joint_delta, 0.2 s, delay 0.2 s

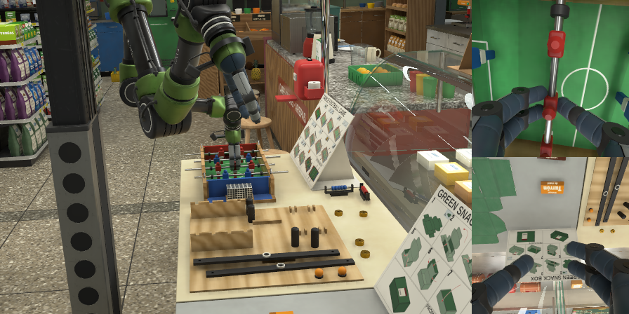R joints 64 27 121 0 -104 -150, 345 -665 1306, 35 2 -94, -6 100 0, 36, tips 0 -27 145, 12 26 147, -12 26 147. L joints 7 -11 93 -35 -78 -91, 377 306 872, 1 -10 -100, 1 100 -10, 8, tips 0 14 145, 12 -12 146, -12 -12 147. Torso joints 823. Base. Camera 234 -1723 1559, 7 95 -31, 100 -8 -4

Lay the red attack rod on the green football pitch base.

R500500500500500500499t500500500i500500501m500500501 L500500500500500500506t500504500i500496500m500496500 B500500500
